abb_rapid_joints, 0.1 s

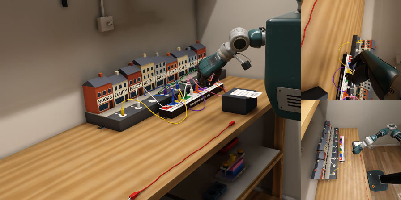R joints 28 79 -33 115 64 -48 -32, 525 -339 152, 41 -40 -82, 56 82 -12, 13, tips 15 27 124, 15 66 126, 6 44 74, -10 40 66, -22 39 60. Torso joints 694. Base. Camera -168 800 550, 63 -71 -32, -77 -64 -8
MoveAbsJ [28.2,79.3,-33.2,115.4,64.1,-48.5,-32.5], vmax, fine, tool0;
g_MoveTo 12.5;
Set_thumb [15.1,27.3,124.5];
Set_index [15.3,65.7,125.7];
Set_middle [6.3,43.9,74.4];
Set_ring [-9.9,40.2,66.1];
Set_little [-21.5,39.2,59.8];
Set_torso [693.9];
Set_base [0.0,0.0,0.0];

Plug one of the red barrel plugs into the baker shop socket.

MoveAbsJ [28.1,79.4,-33.2,115.2,64.4,-48.2,-32.7], vmax, fine, tool0;
g_MoveTo 12.9;
Set_thumb [15.2,27.3,124.5];
Set_index [15.1,66.1,125.8];
Set_middle [6.2,44.1,73.9];
Set_ring [-10.0,40.6,66.3];
Set_little [-21.2,38.5,59.8];
Set_base [-4.4,30.5,0.0];
